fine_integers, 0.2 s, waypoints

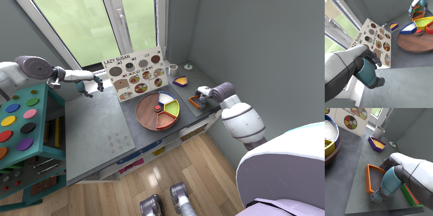R 550 -454 39, 0 -1 -100, 97 -24 0, 94, tips 22 0 153, 30 114 155, 6 114 155. L 749 184 197, 0 0 -100, -53 85 0, 42, tips 22 -27 153, 34 -89 155, 9 -90 155. Base. Head -22 56. Camera 202 -26 673, 51 -20 -83, -37 -93 0
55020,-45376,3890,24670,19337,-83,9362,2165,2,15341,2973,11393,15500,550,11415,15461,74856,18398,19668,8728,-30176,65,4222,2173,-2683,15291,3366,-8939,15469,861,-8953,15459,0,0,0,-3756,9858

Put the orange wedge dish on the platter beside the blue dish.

55132,-45099,6053,24500,19551,-83,7913,2246,2267,15427,2905,9837,15578,571,10673,15446,74847,18381,19698,8727,-30178,67,4268,2181,-2693,15292,3364,-8944,15467,859,-8947,15463,3,11,2,-3728,9857
